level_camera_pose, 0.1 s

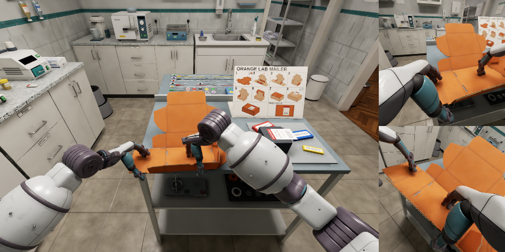R 24 573 488, 1 98 -21, -32 20 93, 100, tips 21 -3 153, 30 119 155, 6 117 154. L -195 579 479, 53 85 6, 5 4 -100, 102, tips 22 3 153, 30 -120 155, 6 -119 155. Base. Head 0 38. Camera 1458, 0 61 79, 100 0 0
R506643372501598479468520593100t500500500i500500500m500500500 L451645370553585506505504400102t500500500i500500500m500500500 B500500500 E500500

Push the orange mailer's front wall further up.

R506646372501597476468523592102t500501500m499505502 L451642370554584504505501400090t500493500i500507500m500508500
